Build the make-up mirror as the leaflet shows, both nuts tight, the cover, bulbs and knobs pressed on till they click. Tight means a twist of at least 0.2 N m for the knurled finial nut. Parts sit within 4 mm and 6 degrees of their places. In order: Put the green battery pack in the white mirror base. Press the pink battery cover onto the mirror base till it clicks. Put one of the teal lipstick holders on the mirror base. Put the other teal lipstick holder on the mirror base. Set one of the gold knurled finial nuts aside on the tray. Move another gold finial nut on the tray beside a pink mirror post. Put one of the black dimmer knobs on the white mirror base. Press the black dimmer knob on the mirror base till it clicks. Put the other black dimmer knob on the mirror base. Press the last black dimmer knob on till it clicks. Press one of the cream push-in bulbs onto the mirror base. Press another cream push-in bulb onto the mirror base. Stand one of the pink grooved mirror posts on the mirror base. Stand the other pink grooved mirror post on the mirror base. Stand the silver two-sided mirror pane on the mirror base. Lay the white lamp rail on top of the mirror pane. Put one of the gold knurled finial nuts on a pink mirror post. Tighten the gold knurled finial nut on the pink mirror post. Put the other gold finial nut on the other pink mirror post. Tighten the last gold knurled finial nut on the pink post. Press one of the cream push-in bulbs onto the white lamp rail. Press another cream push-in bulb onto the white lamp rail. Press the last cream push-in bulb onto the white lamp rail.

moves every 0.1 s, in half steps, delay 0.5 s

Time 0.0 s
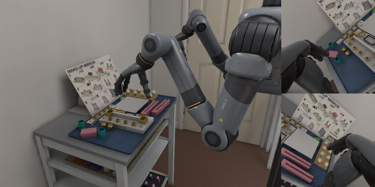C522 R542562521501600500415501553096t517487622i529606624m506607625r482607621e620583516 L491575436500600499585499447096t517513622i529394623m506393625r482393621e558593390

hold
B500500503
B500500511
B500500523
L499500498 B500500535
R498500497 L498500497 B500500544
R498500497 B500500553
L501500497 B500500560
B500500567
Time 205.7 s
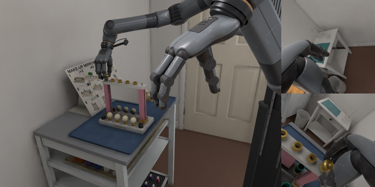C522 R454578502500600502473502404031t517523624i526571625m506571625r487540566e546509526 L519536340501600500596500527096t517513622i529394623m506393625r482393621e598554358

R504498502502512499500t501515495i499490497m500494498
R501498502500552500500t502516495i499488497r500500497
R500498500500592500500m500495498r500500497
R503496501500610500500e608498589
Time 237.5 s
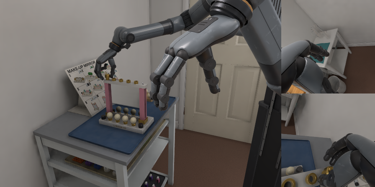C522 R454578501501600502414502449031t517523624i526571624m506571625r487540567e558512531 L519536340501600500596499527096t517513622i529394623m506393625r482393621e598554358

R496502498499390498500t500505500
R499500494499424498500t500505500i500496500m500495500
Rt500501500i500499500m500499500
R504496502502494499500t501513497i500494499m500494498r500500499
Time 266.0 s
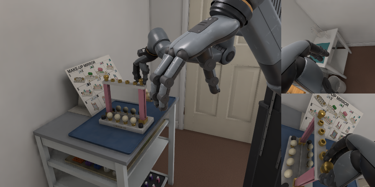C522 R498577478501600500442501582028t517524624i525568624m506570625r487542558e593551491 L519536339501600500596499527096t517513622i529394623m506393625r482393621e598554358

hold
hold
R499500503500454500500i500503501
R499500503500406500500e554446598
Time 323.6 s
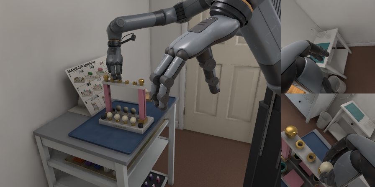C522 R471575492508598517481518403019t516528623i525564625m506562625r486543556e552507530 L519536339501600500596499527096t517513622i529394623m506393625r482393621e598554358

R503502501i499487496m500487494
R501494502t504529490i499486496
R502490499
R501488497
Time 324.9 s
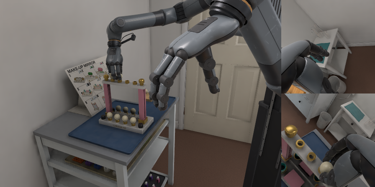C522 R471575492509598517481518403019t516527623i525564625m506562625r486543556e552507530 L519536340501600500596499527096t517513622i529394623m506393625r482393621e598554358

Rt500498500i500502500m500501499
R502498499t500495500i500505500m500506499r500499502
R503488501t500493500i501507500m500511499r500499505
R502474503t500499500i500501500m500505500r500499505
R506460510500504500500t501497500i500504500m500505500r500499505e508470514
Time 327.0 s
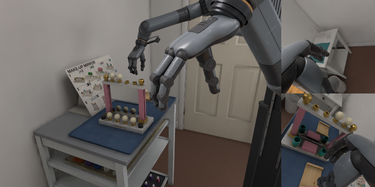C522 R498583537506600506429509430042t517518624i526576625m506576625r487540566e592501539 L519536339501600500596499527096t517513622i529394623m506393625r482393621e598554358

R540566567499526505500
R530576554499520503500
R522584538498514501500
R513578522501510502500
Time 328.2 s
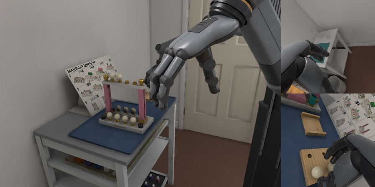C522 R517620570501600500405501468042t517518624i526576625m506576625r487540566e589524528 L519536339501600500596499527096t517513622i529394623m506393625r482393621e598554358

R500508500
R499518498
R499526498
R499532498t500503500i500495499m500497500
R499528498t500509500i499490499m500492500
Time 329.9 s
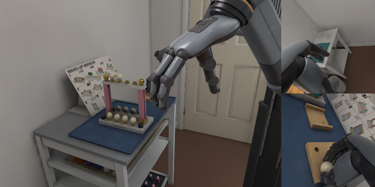C522 R517630570501600500405501468020t517529623i525566624m506566624r487540563e581529525 L519536339501600500596499527096t517513622i529394623m506393625r482393621e598554358

R476448444500480500500
R469446428500474500500t504530488i499483495m500486494r500501499
R464446419498472501500t505533486i498481494m500484493
R466446418498470501500t505537483i498479492m500482492r500501499
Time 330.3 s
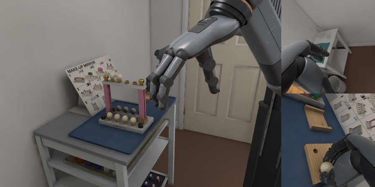C522 R517627570501600500405501468020t516529623i525565624m506566624r487540560e584528526 L519536339501600500596499527096t517513622i529394623m506393625r482393621e598554358

R466444418500470500500t505538482r500501499
R464444419499470498500t505537483e491470517
R464444419497470499500t505533485i498481493m500484493e484470516
R464444419498470501500t505532486i499482493
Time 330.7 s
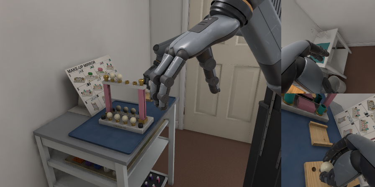C522 R512616559501600501411501454020t517529623i525566625m506566624r487541557e593521530 L519536339501600500596499527096t517513622i529394623m506393625r482393621e598554358

R464444419500472500500t504526490i499485495m500487495
R464444419500472500500t504523492i499487496m500489496
R464444419498470501500
R467444420497470499500
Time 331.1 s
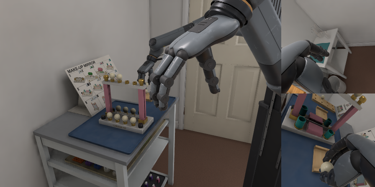C522 R505604541501600501424501436020t516529623i525565625m506566624r486543556e594514533 L519536339501600500596499527096t517513622i529394623m506393625r482393621e598554358

R467444420499470498500
R464444419500472500500t503525492
R465444421498472501500t503526490i499486495m500488495e445486502
R467446424498472501500i499485495
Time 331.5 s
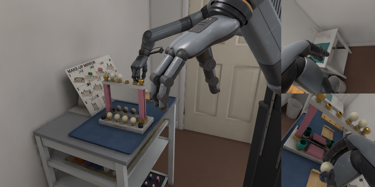C522 R496591523501600501440501420020t517529623i525565625m506566624r486543556e589509536 L519536339501600500596499527096t517513622i529394623m506393625r482393621e598554358

R472456433500476500500t504528489m500487495
R477466446499480498500
R484486465499488498500
R492506482498494501500i499484495
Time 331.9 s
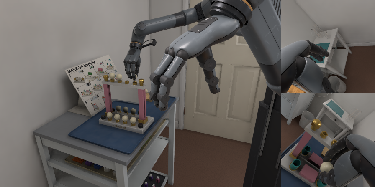C522 R489579505501600501459501409020t517528623i525565625m506566624r486543556e580507537 L519536339501600500596499527096t517513622i529394623m506393625r482393621e598554358

R498510492
hold
hold
Rt503527490
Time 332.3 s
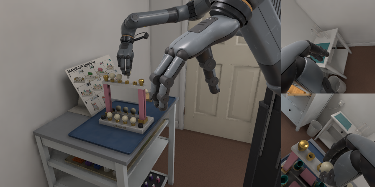C522 R482569491501600501477501403020t517529623i525565624m506565624r486543556e568505536 L519536339501600500596499527096t517513622i529394623m506393625r482393621e598554358

hold
R499502498504500500500
R501504497510500501500i499485495m500488495
R502506496512500500500
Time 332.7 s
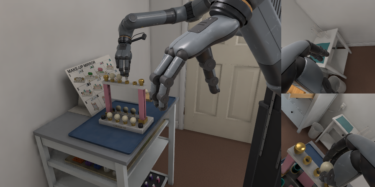C522 R481570488500600500480500402020t517529623i525565625m506566624r486543556e566506535 L519536339501600500596499527096t517513622i529394623m506393625r482393621e598554358

R504510495512500500500t503526490
R501512497509500499500
R500516500
R500512500
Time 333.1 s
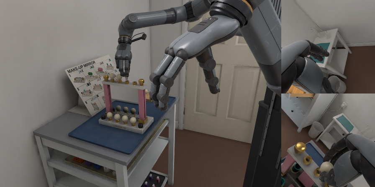C522 R481571488500600504480504402020t517529623i525565625m506566624r486543556e566506535 L519536339501600500596499527096t517513622i529394623m506393625r482393621e598554358

hold
hold
hold
R500506500
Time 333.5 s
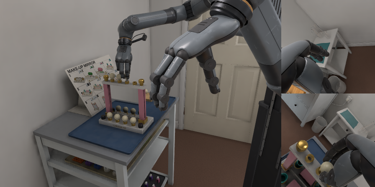C522 R481573488501599510480510403020t517529623i525565625m506566624r486543556e565505535 L519536339501600500596499527096t517513622i529394623m506393625r482393621e598554358

R500516500
R500520500
R501522502t504531487i499483494m500486494
R501522502t505536485i499481494m500485494
Rt505538482i498480492m500483493
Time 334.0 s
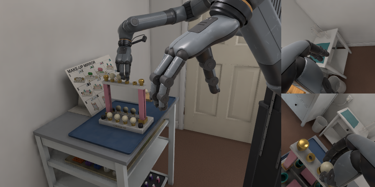C522 R481574488501600510480510403020t517529623i525565625m506566624r486543556e564505535 L519536339501600500596499527096t517513622i529394623m506393625r482393621e598554358

R500508500
R503500501
R500494500
R502490499
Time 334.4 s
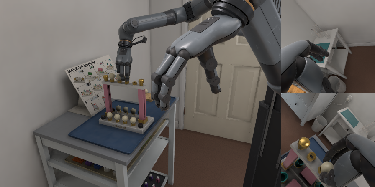C522 R481576488500599510480510403019t517529623i525564624m506565623r486543556e564507535 L520536339501600500596500527096t517513622i529394623m506393625r482393621e598554358

R502490499t506534485i499481493m500484493
Rt505528489i499485495m500487495
Rt504524492i499487496m500489496
hold
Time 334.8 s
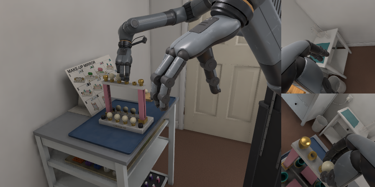C522 R481575488500599510480510403018t516530623i525564624m506565624r486543556e564506535 L519536339501600500596499527096t517513622i529394623m506393625r482393621e598554358

R499498498t503523492i499487496m500490496
R499492498
R500484500
R502482499t504525491i499486495m500489496
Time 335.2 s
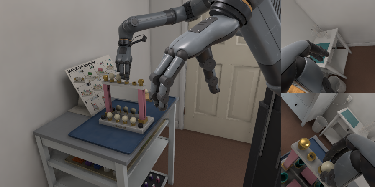C522 R481574488501599510480510403018t517530623i525564624m506565624r486543556e565506535 L519536339501600500596499527096t517513622i529394623m506393625r482393621e598554358

R502484499t504526491
Rt504526490
hold
R500500500
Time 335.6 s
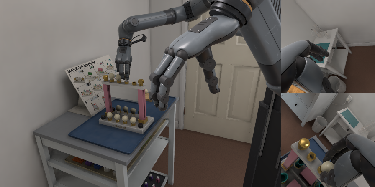C522 R481573487501600510480510403019t517529623i525564624m506565624r486543556e565505535 L519536339501600500596499527096t517513622i529394623m506393625r482393621e598554358

hold
R500500500
R500502500504500500500
R500504500508500498500
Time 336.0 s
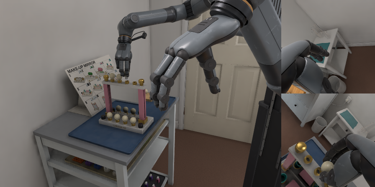C522 R481570487500599510480510403019t517529623i525564624m506565624r486543556e565504536 L519536339501600500596499527096t517513622i529394623m506393625r482393621e598554358

R499504498512500497500
R501506497514500496500
R501506497514500496500
R499508498511500498500
R500512500506500499500
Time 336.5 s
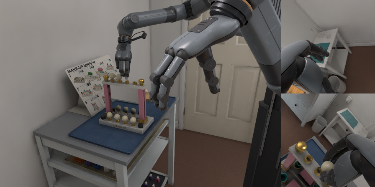C522 R481571488501599512480512403019t517529623i525564624m506565624r486543556e564503536 L519536339501600500596499527096t517513622i529394623m506393625r482393621e598554358

R502516499
R502512499
hold
hold
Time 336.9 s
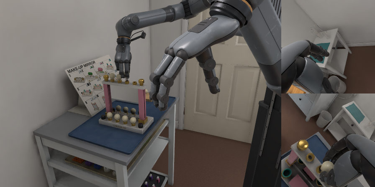C522 R481572488504597522481522404019t517529623i525564624m506565624r486543556e561502535 L519536339501600500596499527096t517513622i529394623m506393625r482393621e598554358

hold
R500508500
R500516500
R500518500
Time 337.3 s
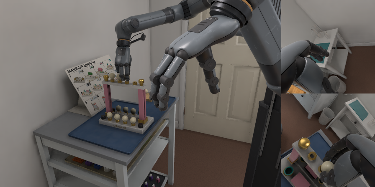C522 R481575488504597524481524405019t517529623i525564624m506565624r486543556e560503535 L519536339501600500596499527096t517513622i529394623m506393625r482393621e598554358

R501524502t504531488i499484494m500487495
R501524502t504535484i499482493m500486494
R501520502t505539481i499482493m500483492
R501512502
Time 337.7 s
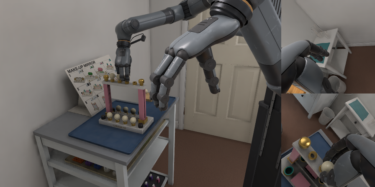C522 R481576488504597524481524405019t517529623i525564624m506565624r486543556e560504534 L519536339501600500596499527096t517513622i529394623m506393625r482393621e598554358

R501502502t505539482
R501494502t505538482
R500488500
Rt505536483m500484492e499488503
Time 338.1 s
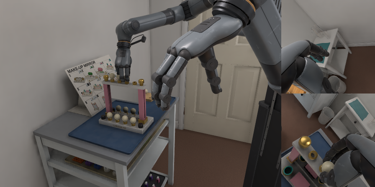C522 R481576487503597524480524405018t517529623i525563623m506564623r486543556e560505534 L520536339501600500596500527096t517513622i529394623m506393625r482393621e598554358

R501490497t505535485i499482494
Rt505534485i499483494m500484493
Rt504533486
Rt504531487m500484493
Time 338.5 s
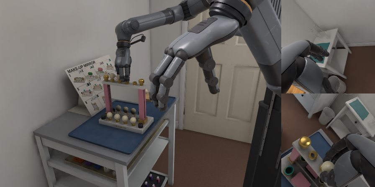C522 R481576488504597524481524405018t517530623i525564624m506564624r486543556e560504534 L519536340501600500596499527096t517513622i529394623m506393625r482393621e598554358

Ri499483494m500485493
Rt503522492i499488496m500489495
R502496499t501507498i500497499m500497499
R502498499t500499500i500501500m500501500
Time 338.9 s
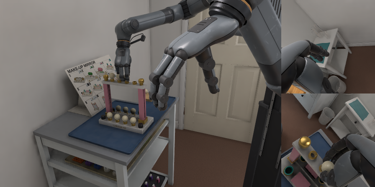C522 R481575488504597524481524405018t517530623i525564624m506565624r486543556e560503535 L519536340501600500596499527096t517513622i529394623m506393625r482393621e598554358

Rt500499500i500501500m500501500
R500498500t500498500i500501500m500501500
R500498500t500498500i500501500m500501500
R500496500t500493500i500505500m500505500r500499502
R500486500t500493500i501508499m500508499r500499505
R501472502i501508499m500506499r500499505
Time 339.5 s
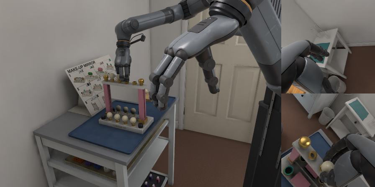C522 R481576488504597524481524405021t517529623i525566625m506567625r486543556e560503535 L519536340501600500596499527096t517513622i529394623m506393625r482393621e598554358

R504454502500502500500i500503500m500501500r500499505
R506444510500506500500t500496501i500501501m500501501r500499505
R513456541498518501500r500499505
R518478570495528503500
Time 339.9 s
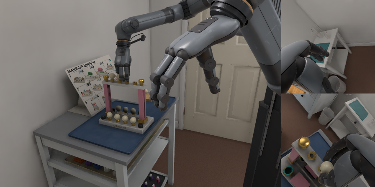C522 R481574488504597524481524405030t517524623i526571625m506571625r487542557e560502535 L519536339501600500596499527096t517513622i529394623m506393625r482393621e598554358

R522516585495534503500
R523546586496534505500
R521560587496534505500
R521560587496536505500 L498500501
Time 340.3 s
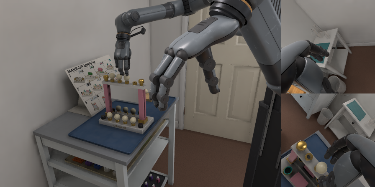C522 R481566489504597524478524405039t517520623i526576625m506574625r487541563e561498536 L519536339501600500596499527096t517513622i529394623m506393625r482393621e598554358

R522560585498536504500
R524558584498534504500
R523558582496534505500e535522493
R522560585497534506500e530522492
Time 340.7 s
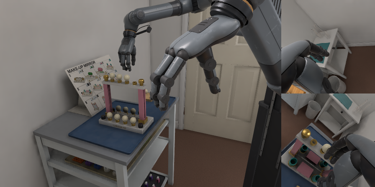C522 R486568506506598519456519412042t517517624i526576625m506575625r487540567e575496539 L519536339501600500596499527096t517513622i529394623m506393625r482393621e598554358

R522560585497534506500
R524558584496534505500
R523558582496534505500
R521558583496534505500
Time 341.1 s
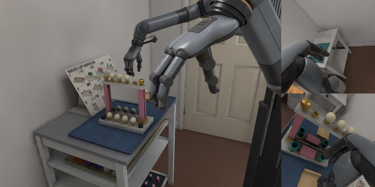C522 R491581524507599514433515427042t517517624i526576625m506576625r487540567e586503538 L519536340501600500596499527096t517513622i529394623m506393625r482393621e598554358

R521558583497536506500
R522558585499536505500
R521556583498534504500
R520554577496532505500
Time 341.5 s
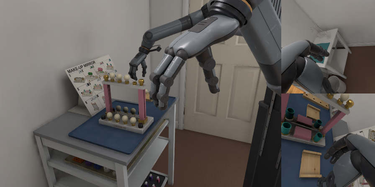C522 R496594543506599508416510447042t517517624i526576625m506576625r487540567e591509536 L519536340501600500596499527096t517513622i529394623m506393625r482393621e598554358

R518548566499528505500
R513542550499520503500
R506532529499512503500
R500522512
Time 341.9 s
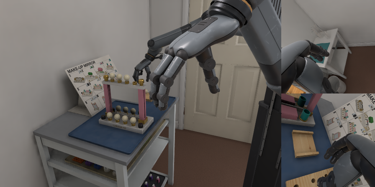C522 R501607561504600503404505471042t517517624i526576625m506576625r487540567e591517532 L519536340501600500596499527096t517513622i529394623m506393625r482393621e598554358

R501512502
hold
R500500500
hold
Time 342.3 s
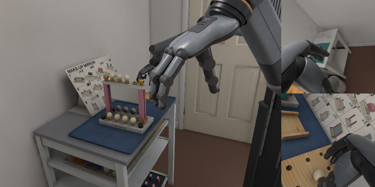C522 R505619576501600500400501492042t517517624i526576625m506576625r487540567e581526527 L519536340501600500596499527096t517513622i529394623m506393625r482393621e598554358

hold
R500508500
R500518500
R499526498
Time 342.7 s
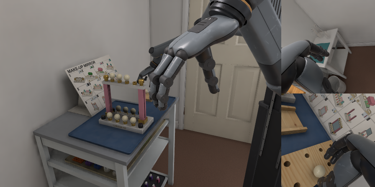C522 R505622577501600500400501493042t517517624i526576625m506576625r487540567e580527526 L519536340501600500596499527096t517513622i529394623m506393625r482393621e598554358

R499530498t500504500i500496500m500496500
R500528500t500510500i499491500m500491500
R500522500t500513500i499487500m500487500
Rt500504499i500497499m500498499
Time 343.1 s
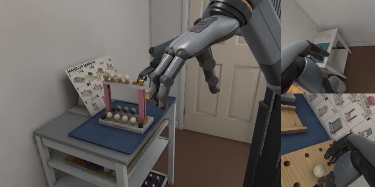C522 R505622577501600500400501493042t517517624i526576625m506576625r487540567e579527526 L519536340501600500596499527096t517513622i529394623m506393625r482393621e598554358

R502502499t501511497i499494498m500494497r500500499
Rt503526491i499487496m500488495r500500497 L502500499
Rt505538483i498479493m500481492
Rt505538483i498479493m500481492r500500497
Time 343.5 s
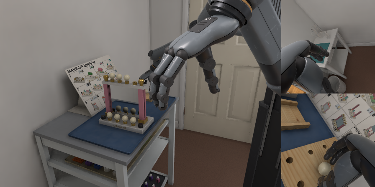C522 R505628577500600500400500493034t517521624i526572625m506572625r487540567e571529523 L519536340501600500596499527096t517513622i529394623m506393625r482393621e598554358

Rt505538482i498478492m500481491r500500497
R500498500r500500497
R500486500r500500497
R499472498t506537483r500500497
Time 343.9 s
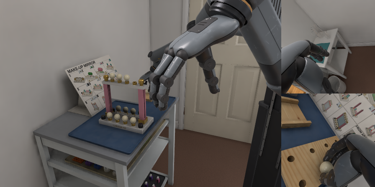C522 R505630576501600500400501493022t517528623i525566624m506565624r487540565e569529522 L519536340501600500596499527096t517513622i529394623m506393625r482393621e598554358

R498460480500490500500
R494452455500480500500t506535484i498480493m500482492r500501498e565476524
R491444429500468500500t506534485i498481493r500501498
R488440412500460500500t506533486m500483492
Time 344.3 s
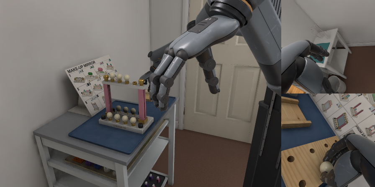C522 R505629576501600500400501493019t516529623i525566624m506565624r487540561e571529523 L519536339501600500596499527096t517513622i529394623m506393625r482393621e598554358

R486440409497456499500t506532487i499482494m500483493r500501499
R484440410497454499500m500484493
R484440410498454501500
R486440409498456501500t505531487r500501500e507468517
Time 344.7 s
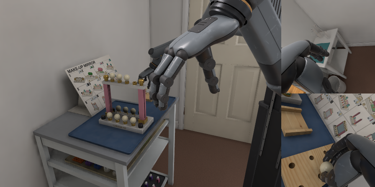C522 R504622572501600500401501486019t516529623i525566625m506565624r487541558e582526527 L519536340501600500596499527096t517513622i529394623m506393625r482393621e598554358

R486438409498456501500t504530488
R486438409497456499500m500485493
R484438410499456498500
R481438409500454500500
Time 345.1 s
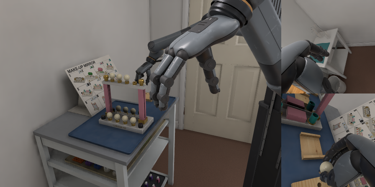C522 R501608552501600501411501455020t516529623i525566625m506565624r487542557e591520531 L519536339501600500596499527096t517513622i529394623m506393625r482393621e598554358

R481438409498454501500
R482438411498456501500
R485438411498456501500e457480509
R484438410499456498500
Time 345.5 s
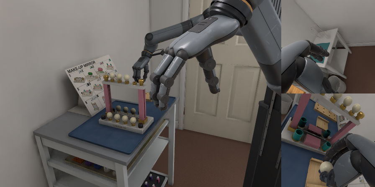C522 R499595532501600500430501428020t516529623i525566625m506565624r486543557e592513534 L519536340501600500596499527096t517513622i529394623m506393625r482393621e598554358

R484440410499456498500
R483444412498458501500
R486464422498464501500
R491486438499470498500
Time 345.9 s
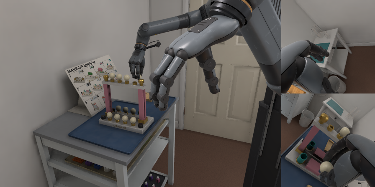C522 R495580510500600501463501407020t516529623i525566625m506565624r486543557e584508537 L519536340501600500596499527096t517513622i529394623m506393625r482393621e598554358

R495508464499482498500
R497520488498494501500
R499516498
hold
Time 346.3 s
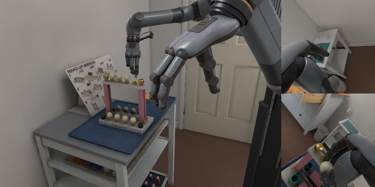C522 R492569492500600500491500400020t516529623i525566625m506565624r486543557e574506537 L519536340501600500596499527096t517513622i529394623m506393625r482393621e598554358

R500500500500500500500
hold
R500500500
R499506498501500497500
